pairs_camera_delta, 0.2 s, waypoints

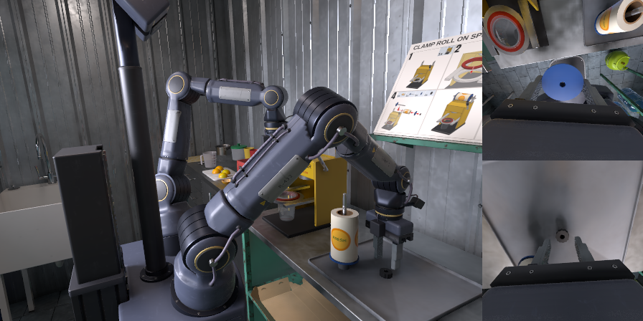R 386 261 775, 6 98 21, 32 18 -93, 48. L 114 32 906, 7 98 21, 15 19 -97, 78. Base. Camera 493, -6 -98 -21

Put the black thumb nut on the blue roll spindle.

R: position x=+1 y=+12 z=+3 rotation rx=+0.0 ry=+0.5 rz=+0.2 | L: position x=+0 y=+0 z=+0 rotation rx=-0.1 ry=+0.0 rz=+0.0 grip=-7 | base forward=+0 left=+0 turn_left=+0.0
